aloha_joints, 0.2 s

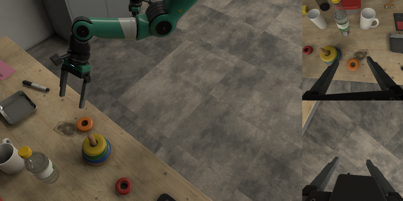R joints 5 37 14 0 -51 -5, 373 -235 877, 1 0 -100, 0 -100 0, 80. L joints 21 35 64 158 77 46, 462 468 1081, 21 48 -85, 91 -41 0, 80. Torso joints 519. Base. Camera 125 891 1719, 9 -58 -81, -99 -15 0
[0.358, 0.607, 1.121, 2.751, 1.340, 0.805, 1.00, 0.094, 0.647, 0.250, 0.000, -0.886, -0.094, 1.00, 0.519, 0.000, 0.000, 0.000]

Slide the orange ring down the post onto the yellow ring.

[0.358, 0.607, 1.107, 2.749, 1.327, 0.810, 1.00, 0.093, 0.646, 0.251, 0.000, -0.885, -0.093, 1.00, 0.491, 0.000, 0.000, 0.000]
